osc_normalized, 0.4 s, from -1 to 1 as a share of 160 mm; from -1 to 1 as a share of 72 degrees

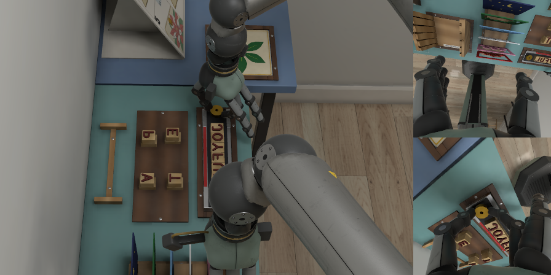R 441 -474 35, 1 0 -100, -84 54 -1, 21, tips 0 -21 144, 23 92 138, 0 17 146, -23 91 139. L 485 -28 251, 0 0 -100, 0 -100 0, 126, tips 0 76 145, 23 -74 147, 0 -74 147, -23 -74 147. Base. Camera 597 361 1214, -9 -54 -84, -99 9 5

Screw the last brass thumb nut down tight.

[0.000, 0.001, 0.003, -0.001, 0.002, -0.126, 0.66, 0.000, -0.093, 0.034, 0.000, 0.032, -0.024, 0.000, 0.130, 0.052, 0.000, 0.012, -0.004, 0.000, 0.000, 0.000, 0.000, 0.000, 0.000, -1.00, 0.000, 0.000, 0.000, 0.000, 0.000, 0.000, 0.000, 0.000, 0.000, 0.000, 0.000, 0.000, 0.000, 0.000, 0.000]
